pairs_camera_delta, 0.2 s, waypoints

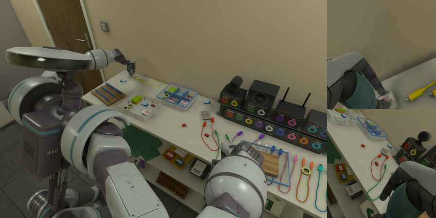R 275 251 887, 6 76 65, 10 -65 75, 19, tips 21 31 153, 23 86 155, 9 55 93. L -283 -321 1782, 5 75 66, -43 61 -67, 3, tips 21 -41 154, 24 -75 155, 9 -54 81. Base. Camera 943, -5 -76 -65

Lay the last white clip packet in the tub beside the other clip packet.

R: position x=+0 y=+0 z=-1 rotation rx=-0.2 ry=+0.2 rz=+0.1 grip=-1 thumb thumb_x=+0 thumb_y=+0 thumb_z=+0 index index_x=-1 index_y=+0 index_z=+0 middle middle_x=+0 middle_y=+0 middle_z=+0 | L: position x=+2 y=-13 z=-39 rotation rx=+0.6 ry=+8.8 rz=+7.7 grip=-2 thumb thumb_x=+1 thumb_y=-11 thumb_z=-3 index index_x=+2 index_y=+11 index_z=-3 middle middle_x=+0 middle_y=-2 middle_z=-3 | base forward=-1 left=+0 turn_left=+0.0
